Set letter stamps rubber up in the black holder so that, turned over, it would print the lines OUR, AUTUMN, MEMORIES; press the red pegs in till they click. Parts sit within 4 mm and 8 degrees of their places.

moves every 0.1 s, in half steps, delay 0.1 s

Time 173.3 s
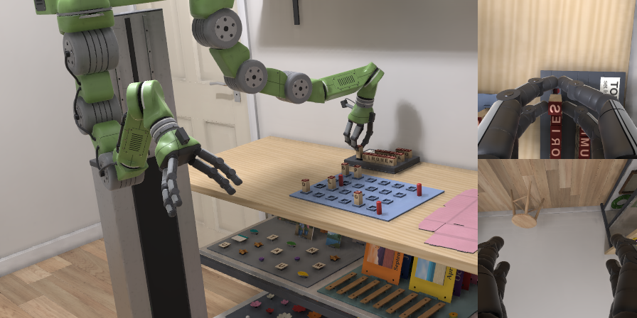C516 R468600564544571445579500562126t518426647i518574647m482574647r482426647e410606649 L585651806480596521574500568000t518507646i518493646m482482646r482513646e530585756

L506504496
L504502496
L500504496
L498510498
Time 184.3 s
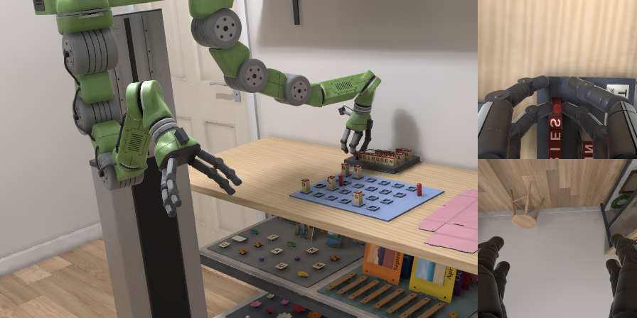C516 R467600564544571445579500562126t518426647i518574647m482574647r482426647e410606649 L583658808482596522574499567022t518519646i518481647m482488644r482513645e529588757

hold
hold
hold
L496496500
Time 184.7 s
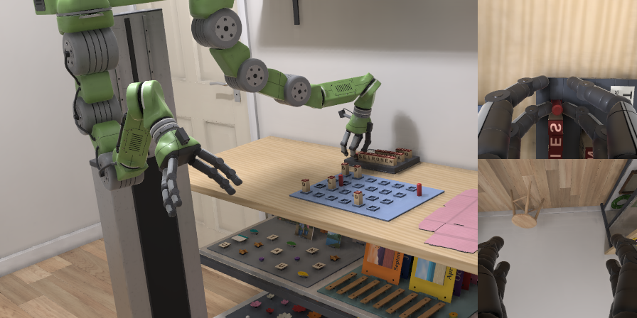C516 R468600564544571445579500562126t518426647i518574647m482574647r482426647e410606649 L583660808481596521574500567022t518519646i518481647m482488644r482512645e529588757

L496488500
L498490500
hold
hold
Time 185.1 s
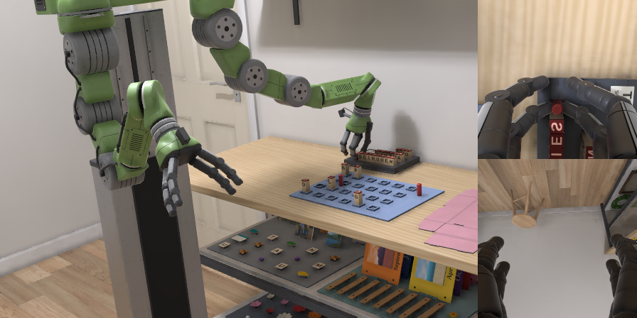C516 R468600564543571445579500562126t518426647i518574647m482574647r482426647e410606649 L583659808481596521574500567022t518519646i518481647m482488645r482513645e528588756

hold
L498494500t500498500i500503499m500497501r500503501
L498496500t500496500i500505499
L498498500t500498500i500502500m500498501r500502501
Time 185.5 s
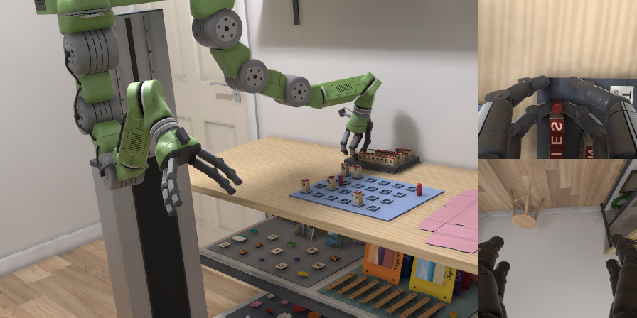C516 R468600564544571445579500562126t518426647i518574647m482574647r482426647e410606649 L583659808481596522574500567019t518518646i518483646m482486646r482514646e528588756

Lt500498499i500504499m500505499r500496499
Lt500498499i500504499m500506499r500494499
Lm500506499
L496496500r500495499
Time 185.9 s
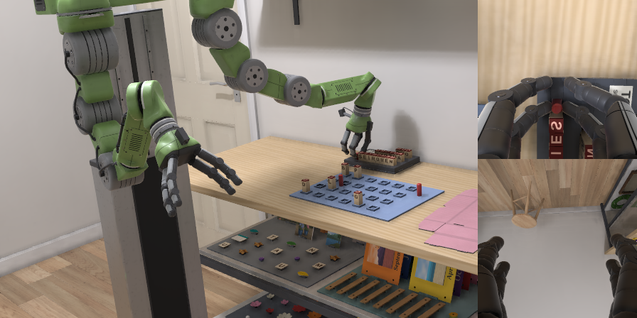C516 R468600564544571445579500562126t518426647i518574647m482574647r482426647e410606649 L583659808481596522574500567013t518515646i518486646m482487646r482513646e529588756

L496492500m500505498
L496484500
L498474500r500495498
L498462500
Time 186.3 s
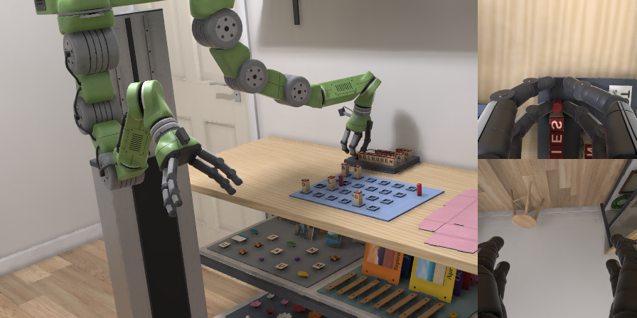C516 R468600564544571445579500562126t518426647i518574647m482574647r482426647e410606649 L583658808481596522574500567010t518514645i518488645m482487647r482514647e528588756

L496456500
L496466500t500499500i500501499
L498478500
L498488500t500502501i500498501m500496501r500503501
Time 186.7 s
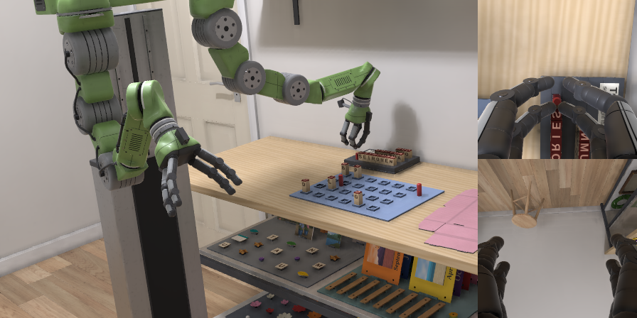C516 R467600564544571445579500562126t518426647i518574647m482574647r482426647e410606649 L583649808481596522574499567009t518513645i518489645m482491645r482509645e528586756

L498494500t500501501i500497502m500495502r500505502
hold
hold
Lt500498500i500502500m500502500r500498500
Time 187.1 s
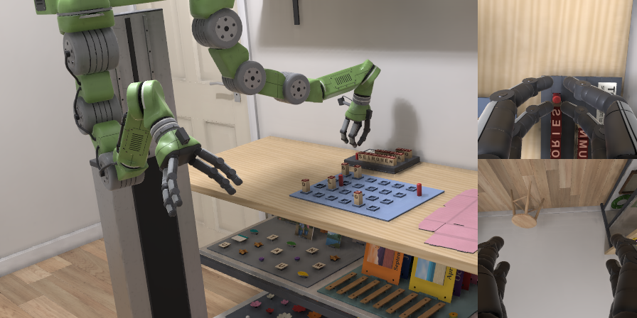C516 R468600564544571445579500562126t518426647i518574647m482574647r482426647e410606649 L583649808481596521574500567012t518514646i518487646m482487646r482513647e528586756

L498494500t500496500i500505500m500505500r500495500
Lt500496500r500495500
L498494500t500496500i500505500m500505500r500495500
L496500500t500496500i500505500m500505500r500495500
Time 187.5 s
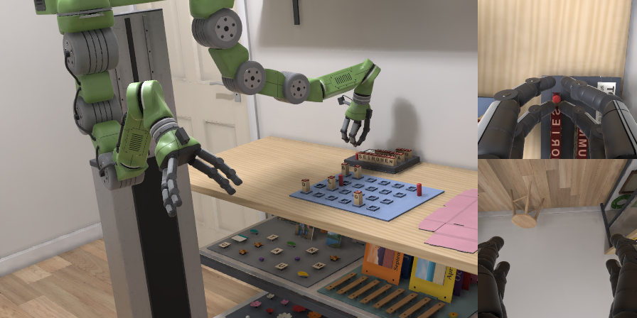C516 R468600564544571445579500562126t518426647i518574647m482574647r482426647e410606649 L583648808481596522574500567003t518510646i518491646m482491647r482509647e528586756

L496504502t500496500i500505500m500505500r500495500
L496506500t500496500
L498504500t500496498i500506497m500507497r500493497
L498504500t500494497i500510495m500510495r500489495
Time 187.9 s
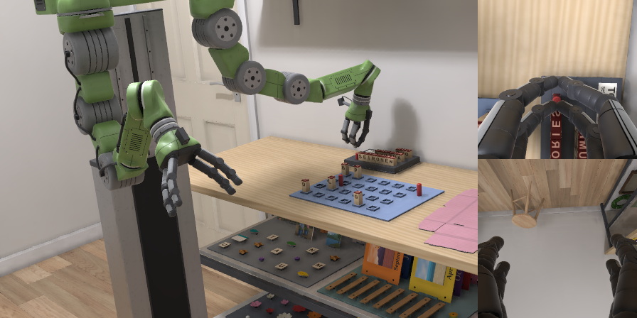C516 R468600564544571445579500562126t518426647i518574647m482574647r482426647e410606649 L583649808481596521574500567000t518507647i518494647m482494647r482506648e528586756

L498502500t500496498i500507497m500507497r500492497
L496500500500500502500t500496499
Lt500497499i500506498r500493497
L498498500500500500500i500506498
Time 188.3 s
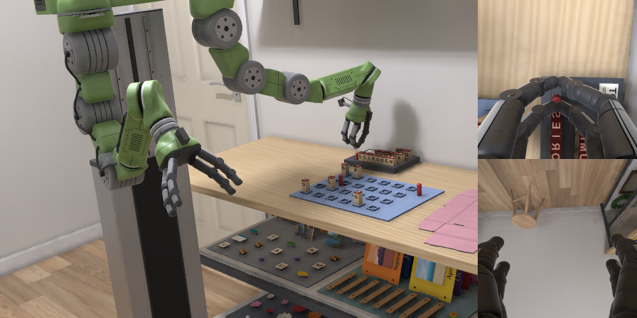C516 R468600564544571445579500562126t518426647i518574647m482574647r482426647e410606649 L583650808480596522574500567000t518507647i518495647m482494647r482506647e528586756

Lm500506497r500494497
L498500500
L498506500i500505497
L498514500
L498518500m500505497
L496518500t500497498i500505498
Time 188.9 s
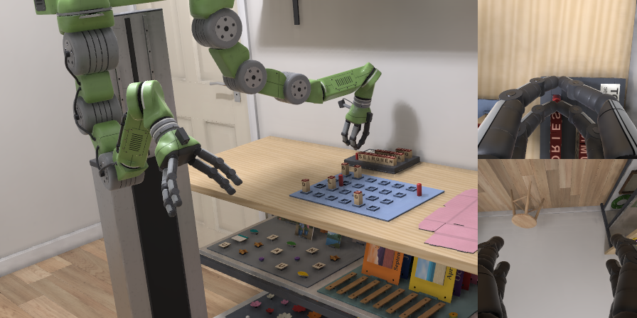C516 R468600564544571445579500562126t518426647i518574647m482574647r482426647e410606649 L583652808480596522574500567000t518507647i518494646m482494647r482506647e529586756

L496518500r500495497
L496518500
L494524498
L494528498t500498499m500505499
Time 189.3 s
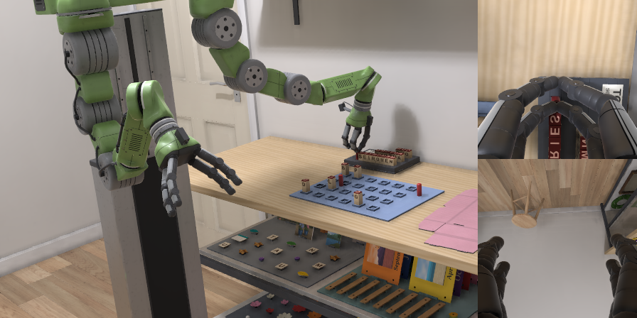C516 R467600564544571445579500562126t518426647i518574647m482574647r482426647e410606649 L583654808481596522574499567000t518507646i518494646m482494645r482506646e529587757

L494528498i500504498
hold
L494528498i500504498
L494524498m500503500
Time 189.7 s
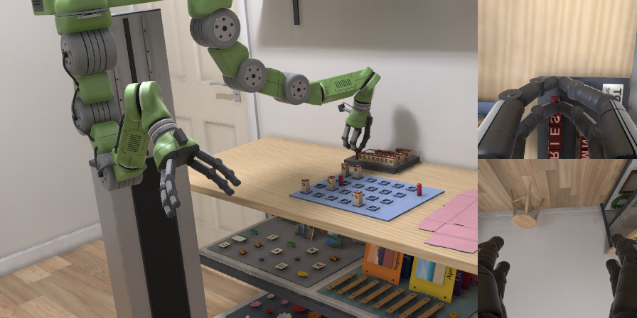C516 R467600564544571445579500562126t518426647i518574647m482574647r482426647e410606649 L583655808482596522574499567000t518507646i518495646m482495644r482507646e529587757

L494512498
L494494498r500494498
L496472500
L496452500r500495498
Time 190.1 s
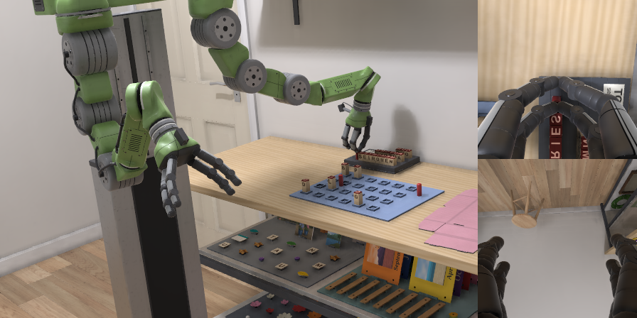C516 R468600564544571445579500562126t518426647i518574647m482574647r482426647e411606649 L583654808481596521574500567000t518507646i518495646m482494645r482507646e528587756

L496458500
hold
hold
hold
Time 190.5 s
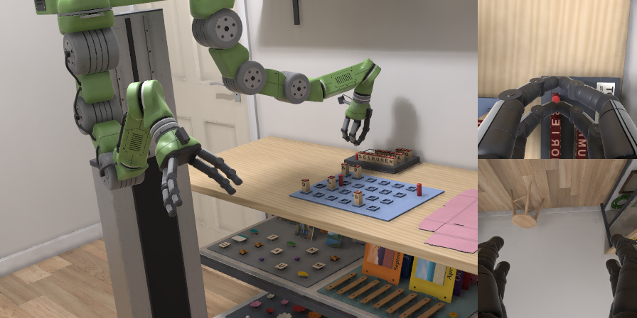C516 R467600564544571445579500562126t518426647i518574647m482574647r482426647e410606649 L583647808480596522574500567000t518508646i518495646m482494646r482507646e528586756

hold
hold
B503501500
B512502500
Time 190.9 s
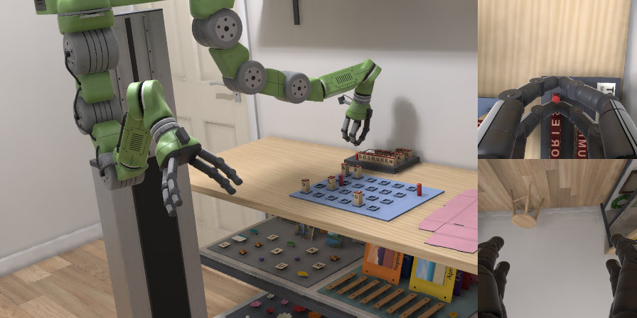C516 R468600564544571445579500562126t518426647i518574647m482574647r482426647e411606648 L583648808480596522574500567000t518508646i518495646m482494646r482507646e529585756

L498498498 B524505501
Lm500503499r500496498 B536507501
B545509501
B551510500
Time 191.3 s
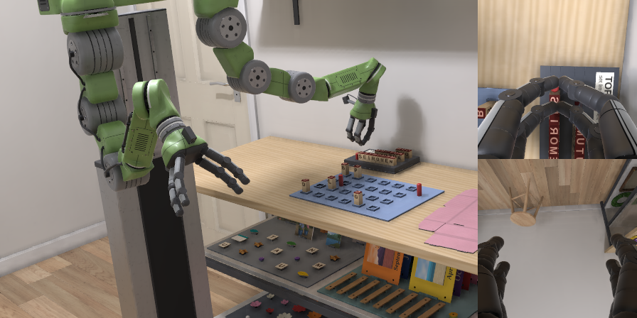C516 R476599558544571444578500562126t518426647i518574647m482574647r482426647e422606639 L591647801481596521574500567000t518508646i518495646m482494646r482507646e539585747

B553510501
B550509501
Li500503498 B544509501
B534507500
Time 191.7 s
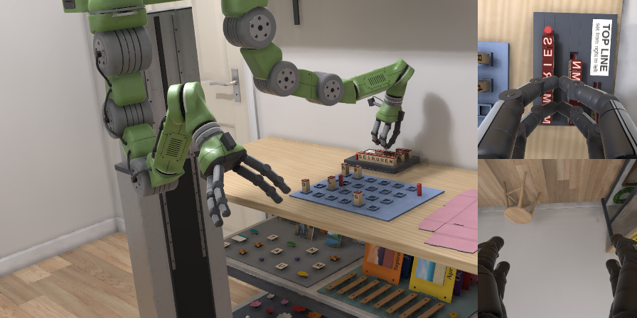C516 R493600543544571445578500562126t518426647i518574647m482574647r482426647e435606628 L607648788480595522574500567000t518508646i518495646m482494646r482507646e552585736

B523504500
Lt500498499 B510502500
L492496503
hold
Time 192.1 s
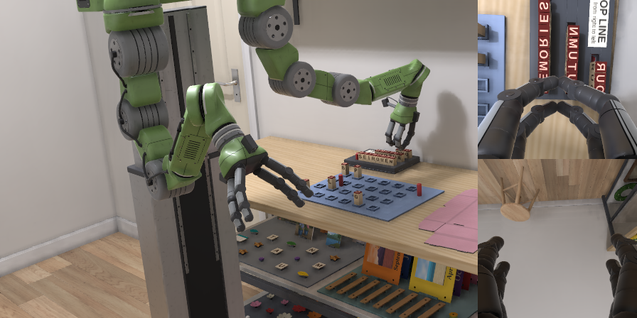C516 R501600537544571445578500562126t518426647i518574647m482574647r482426647e442606622 L615648781480595522574500567000t518507646i518494646m482494646r482507646e560586729

hold
hold
hold
hold
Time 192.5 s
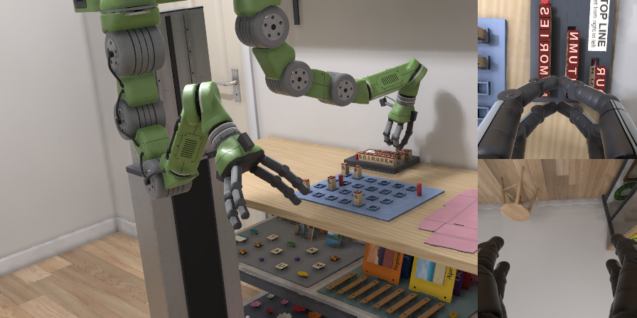C516 R500599538544571445578500562126t518426647i518574647m482574647r482426647e443606621 L614648782480596521574500567000t518507646i518494646m482494646r482507646e560585729

hold
hold
Li500504499
hold
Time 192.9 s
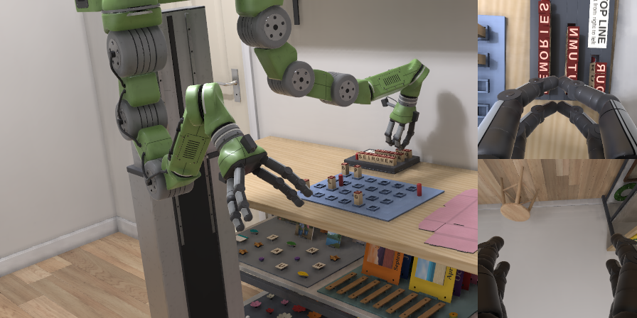C516 R500600537544571445578500562126t518426647i518574647m482574647r482426647e443606621 L615648781480596522574500567000t518507646i518494646m482494646r482507646e560586729

L497496490t500499499i500503499m500501499r500498498
L498490470502500498500t500505500i500496500m500495500r500505500
L497486446t500511501i500488501m500487501r500513501
L493482420504500498500t500512501i500485501m500484501r500515501
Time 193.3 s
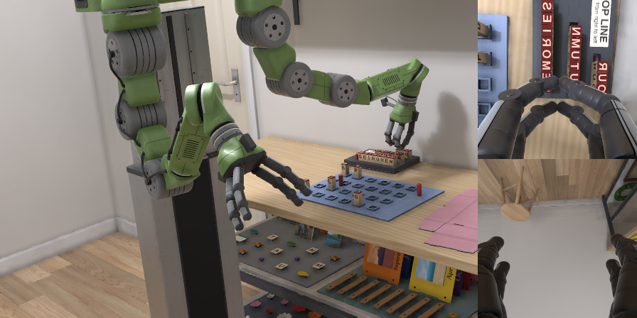C516 R500600537544571445578500562126t518426647i518574647m482574647r482426647e443606621 L614647777481596522574499567002t518510646i518493646m482491645r482509646e558588725

L492482400504500496500m500489501
L493488386504500496500i500494500r500505500
L492494378504500496500i500498500m500499500r500501500
L492504376504500496500t500499500m500501500r500499500
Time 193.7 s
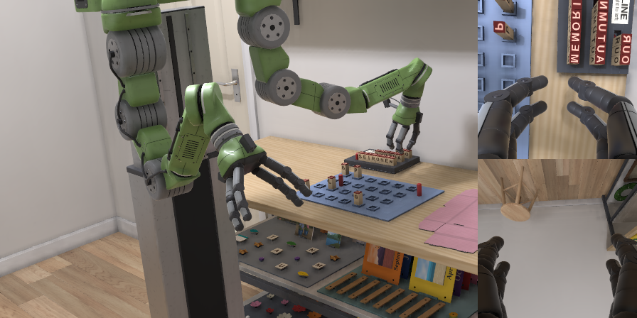C516 R500600537544571445578500562126t518426647i518574647m482574647r482426647e443606621 L613644759484596525574495567025t518521647i518480647m482479647r482522647e551592716

L494512378504500496500i500501500
L494520378504500496500
L493526386504498496500m500501500r500499500
L494530398r500499500
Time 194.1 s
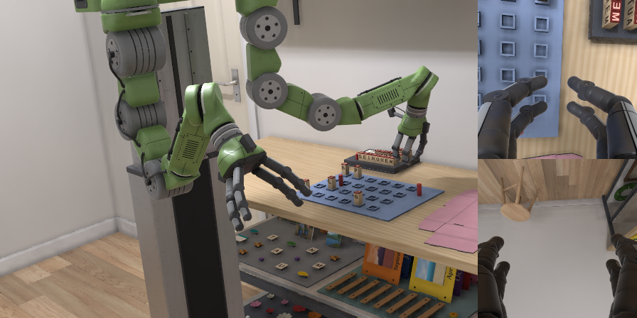C516 R500600537544571445578500562126t518426647i518574647m482574647r482426647e443606621 L612647730488595529574489566024t518520647i518480647m482479647r482521647e542598703

L495526420502500498500r500499500
L497520446m500501500r500499500
L496512472500500498500r500499500
L497504490
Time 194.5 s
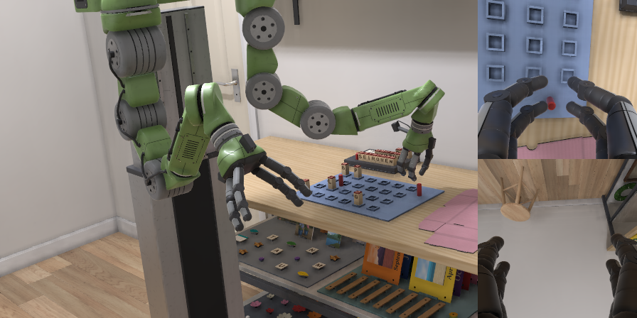C516 R500600537544571445578500562126t518426647i518574647m482574647r482426647e443606621 L611652715490594531574486566023t518520647i518480647m482480647r482520647e540600699

hold
L498498500
hold
L498504500
L498516502
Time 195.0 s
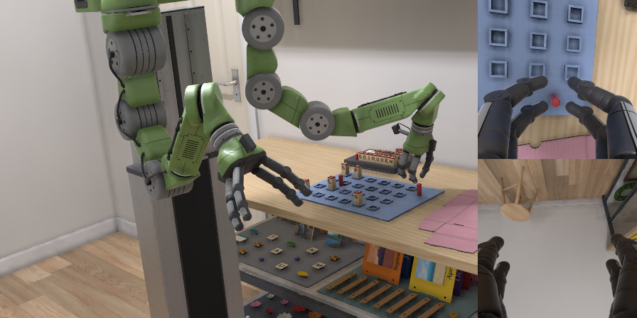C516 R500600537544571445578500562126t518426647i518574647m482574647r482426647e443606621 L611652714490595531573486566023t518520647i518480647m482481646r482519647e540600699

L500524502
L500524502
L498516502
hold
